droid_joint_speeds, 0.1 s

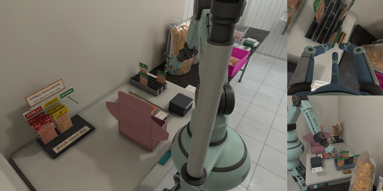R joints 52 38 109 80 29 -34, 434 -384 167, 58 -2 -82, 1 -100 3, 22, tips 0 -19 147, 16 10 147, -17 10 146. Torso joints 319. Base. Camera -147 589 837, 49 -61 -62, -77 -64 1

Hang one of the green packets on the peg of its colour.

[-0.07, 0.20, -0.10, 0.23, -0.05, -0.20, 0.84, 0.000, 0.000, 0.000, 0.000, 0.000, 0.000, 0.000, 0.000, 0.000, 0.000, 0.000, 0.000, 0.00]
